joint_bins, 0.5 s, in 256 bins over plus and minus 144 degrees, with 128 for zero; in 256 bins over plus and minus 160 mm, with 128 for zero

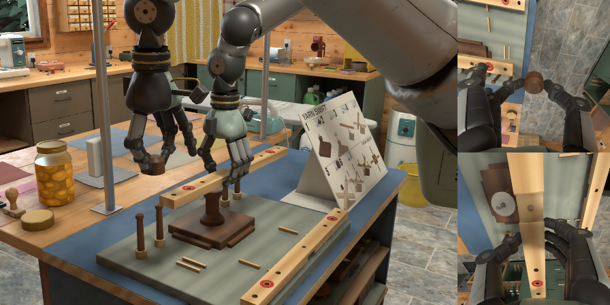R joints 118 15 -116 102 -66 22 6, 509 -43 194, 1 1 -100, -99 17 -1, 30, tips 0 -25 144, 23 23 147, 0 23 146, -23 23 147. L joints 134 31 -125 104 -72 34 61, 526 195 298, 0 -1 -100, 9 100 -1, 27, tips 0 24 145, 23 -79 145, 0 -21 146, -23 -79 145. Torso joints 809. Base. Camera 126 819 548, 38 -87 -31, -92 -40 2

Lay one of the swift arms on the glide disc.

127 127 127 124 128 129 125 32 128 128 128 128 128 128 128 128 128 128 128 128 128 128 128 128 128 128 128 26 128 128 128 128 128 128 128 128 128 128 128 128 128 128 128 128
